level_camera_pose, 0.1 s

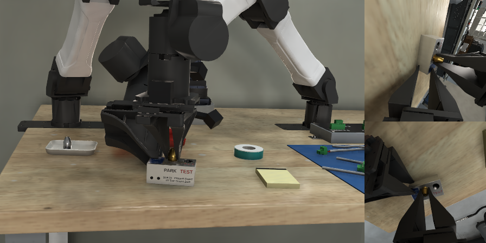R -4 183 677, 1 100 -1, 98 -2 -20, 13. L -31 201 694, -6 53 -84, -6 -85 -53, 25. Camera 226, 1 20 98, 100 -5 0
R499546419501600499598498480013 L492550424494553416494415447025

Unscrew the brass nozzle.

R499546419501600498597499522011 L492550424494553416494415447024
